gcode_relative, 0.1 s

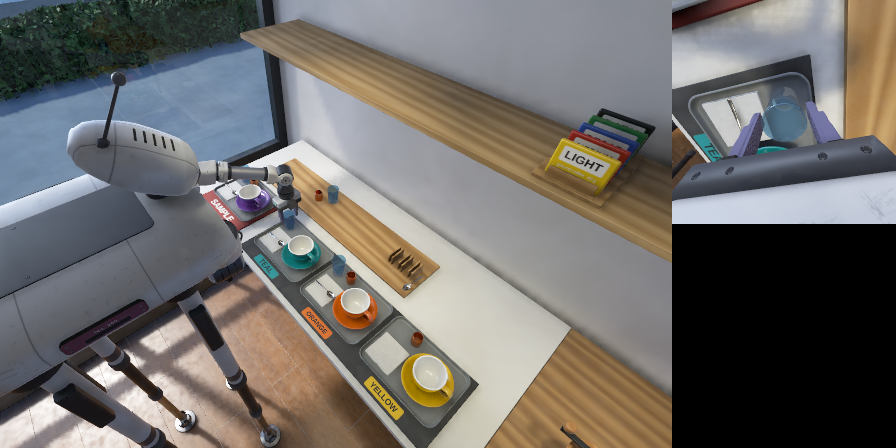R 625 247 79, 0 1 -100, 100 0 0, 60. Base. Camera 87 -672 1123, 46 52 -72, 76 -65 1

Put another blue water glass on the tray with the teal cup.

G91 G1 X0.0 Y0.0 Z0.0 A0.0 B0.0 C0.0 S65.8
